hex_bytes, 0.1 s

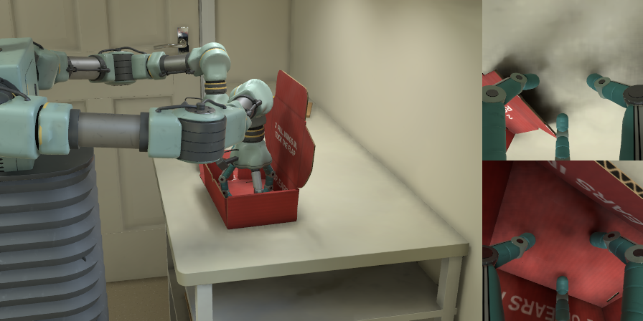R 21 624 1343, 0 100 0, -25 0 97, 77, tips 0 -47 146, 41 23 146, -40 23 146. L -62 613 1657, 5 98 -18, -25 19 95, 69, tips 0 43 147, 36 -21 147, -37 -21 147. Base. Camera 641, 0 37 93, 100 0 0

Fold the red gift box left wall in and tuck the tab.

8008008008008008007108008008008008008008008008008027FC80380080080082B800800800800800800800800800800800800
